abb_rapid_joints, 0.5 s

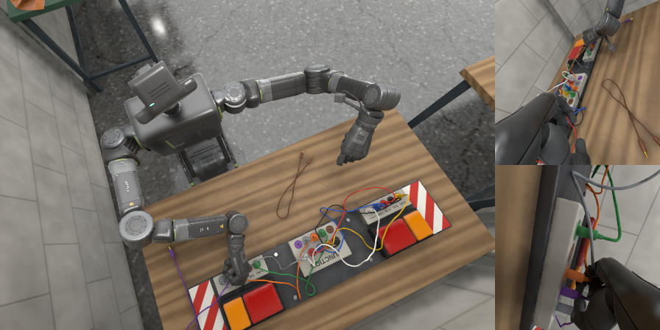R joints 108 4 -112 83 32 -93 41, 643 -61 897, 40 -81 -43, 91 42 5, 0, tips 14 37 106, 20 55 107, 7 45 64, -10 42 57, -22 41 52. L joints 84 82 -37 87 110 -99 -33, 419 473 1042, 0 0 -100, -70 71 0, 15, tips 17 -25 106, 17 -68 108, 6 -43 75, -10 -40 66, -21 -39 60. Torso joints 181. Base. Camera 552 89 1781, -30 10 -95, 41 91 -4
T_ROB_R: MoveAbsJ [107.5,3.9,-112.0,83.2,31.9,-93.0,40.8], vmax, fine, tool0;
T_ROB_R: g_MoveTo 0.0;
T_ROB_R: Set_thumb [14.5,37.2,105.6];
T_ROB_R: Set_index [19.5,55.3,106.7];
T_ROB_R: Set_middle [6.5,44.6,64.1];
T_ROB_R: Set_ring [-10.3,42.4,56.8];
T_ROB_R: Set_little [-21.7,40.7,51.6];
T_ROB_L: MoveAbsJ [84.4,82.1,-36.6,87.2,109.8,-98.7,-32.8], vmax, fine, tool0;
T_ROB_L: g_MoveTo 15.5;
T_ROB_L: Set_thumb [17.2,-25.5,106.4];
T_ROB_L: Set_index [17.4,-68.4,107.7];
T_ROB_L: Set_middle [6.3,-43.5,74.6];
T_ROB_L: Set_ring [-10.0,-40.1,66.1];
T_ROB_L: Set_little [-21.5,-38.9,60.0];
Set_torso [181.3];
Set_base [0.0,0.0,0.0];

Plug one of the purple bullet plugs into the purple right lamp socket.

T_ROB_R: MoveAbsJ [107.2,3.6,-112.2,83.0,32.3,-93.1,40.6], vmax, fine, tool0;
T_ROB_R: g_MoveTo 20.0;
T_ROB_R: Set_thumb [17.2,24.1,107.2];
T_ROB_R: Set_index [15.8,72.1,107.3];
T_ROB_R: Set_middle [6.6,43.9,74.8];
T_ROB_R: Set_ring [-10.2,40.4,66.3];
T_ROB_R: Set_little [-20.9,39.0,57.3];
T_ROB_L: MoveAbsJ [84.4,82.0,-36.6,87.1,109.8,-98.7,-32.8], vmax, fine, tool0;
T_ROB_L: Set_thumb [17.2,-26.3,106.0];
T_ROB_L: Set_index [17.3,-68.5,107.7];
T_ROB_L: Set_middle [6.3,-43.9,74.6];
T_ROB_L: Set_ring [-10.1,-40.1,66.5];
T_ROB_L: Set_little [-21.0,-38.3,59.6];
Set_base [0.0,0.1,0.0];
